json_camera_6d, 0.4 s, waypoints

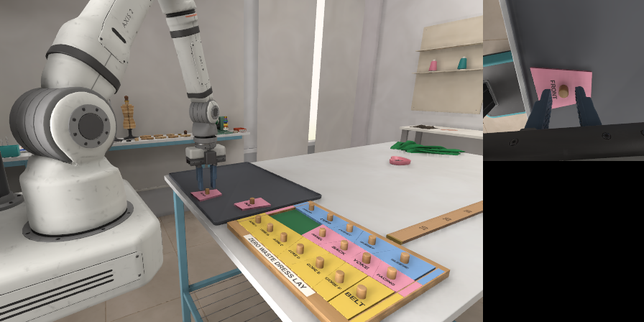R -107 74 816, 0 97 26, 88 -12 47, 30. Base. Camera 318, 0 -97 -25
{"arm": {"position": [-0.107, 0.074, 0.816], "rotation": [-0.481, -0.230, 0.846, 0.877, -0.124, 0.465], "gripper": 0.030}, "base": [0.000, 0.000, 0.000]}

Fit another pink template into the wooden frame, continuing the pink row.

{"arm": {"position": [-0.107, 0.088, 0.820], "rotation": [-0.481, -0.230, 0.846, 0.877, -0.123, 0.465], "gripper": 0.030}, "base": [0.000, 0.000, 0.000]}
